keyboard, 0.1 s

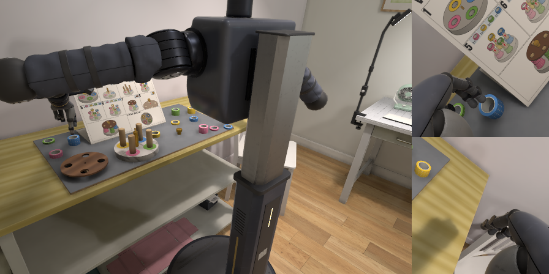R 267 340 1320, 0 100 0, -64 0 77, 96, tips 15 -12 123, 21 106 124, 4 106 125, -13 107 122, -28 104 102. L -510 440 909, 1 100 0, 41 0 -91, 59, tips 15 -10 124, 23 -84 126, 6 -84 125, -10 -40 66, -21 -39 60. Base. Camera 550, 2 45 89, 100 -4 0

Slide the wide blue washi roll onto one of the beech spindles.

L> a7 f8 w11 q3
